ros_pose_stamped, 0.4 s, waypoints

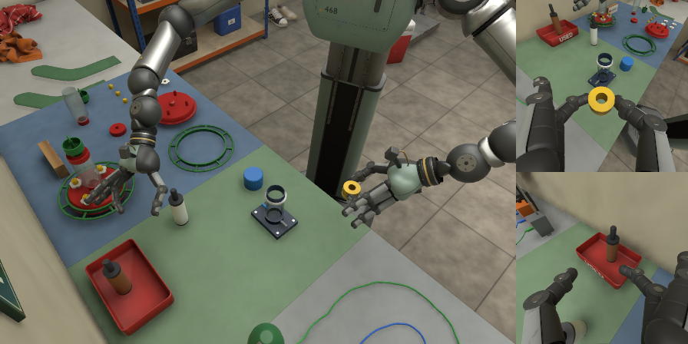R 772 -278 163, 79 33 -52, 39 -92 1, 62, tips 0 -47 145, 23 103 129, 0 33 147, -23 103 129. L 522 166 206, 19 -80 -58, -97 -24 1, 30, tips 0 24 144, 23 -84 143, 0 -24 147, -23 -84 143. Base. Camera 1077 196 862, -58 -29 -76, -45 89 0
right_pose: {position: {x: 0.7717, y: -0.2778, z: 0.1632}, orientation: {x: -0.854, y: -0.176, z: -0.480, w: 0.094}}
right_gripper: {position: 0.0624}
right_thumb: {thumb_x: 0.0000, thumb_y: -0.0469, thumb_z: 0.1449}
right_index: {index_x: 0.0230, index_y: 0.1025, index_z: 0.1289}
right_middle: {middle_x: 0.0000, middle_y: 0.0332, middle_z: 0.1466}
right_ring: {ring_x: -0.0230, ring_y: 0.1025, ring_z: 0.1291}
left_pose: {position: {x: 0.5216, y: 0.1661, z: 0.2061}, orientation: {x: 0.699, y: -0.548, z: 0.359, w: 0.287}}
left_gripper: {position: 0.0302}
left_thumb: {thumb_x: 0.0000, thumb_y: 0.0239, thumb_z: 0.1441}
left_index: {index_x: 0.0230, index_y: -0.0837, index_z: 0.1433}
left_middle: {middle_x: 0.0000, middle_y: -0.0239, middle_z: 0.1465}
left_ring: {ring_x: -0.0230, ring_y: -0.0837, ring_z: 0.1433}
base: {forward: 0.0000, left: 0.0000, turn_left: 0.000}

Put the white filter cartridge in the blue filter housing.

right_pose: {position: {x: 0.7140, y: -0.2843, z: 0.1693}, orientation: {x: -0.848, y: -0.237, z: -0.457, w: 0.127}}
right_gripper: {position: 0.0463}
right_thumb: {thumb_x: 0.0000, thumb_y: -0.0349, thumb_z: 0.1449}
right_index: {index_x: 0.0230, index_y: 0.1022, index_z: 0.1292}
right_middle: {middle_x: 0.0000, middle_y: 0.0281, middle_z: 0.1461}
right_ring: {ring_x: -0.0230, ring_y: 0.1023, ring_z: 0.1295}
left_pose: {position: {x: 0.5216, y: 0.1661, z: 0.2062}, orientation: {x: 0.699, y: -0.548, z: 0.360, w: 0.287}}
left_gripper: {position: 0.0154}
left_thumb: {thumb_x: 0.0000, thumb_y: -0.0142, thumb_z: 0.1241}
left_index: {index_x: 0.0230, index_y: -0.0886, index_z: 0.1398}
left_middle: {middle_x: 0.0000, middle_y: 0.0340, middle_z: 0.0985}
left_ring: {ring_x: -0.0230, ring_y: -0.0886, ring_z: 0.1398}
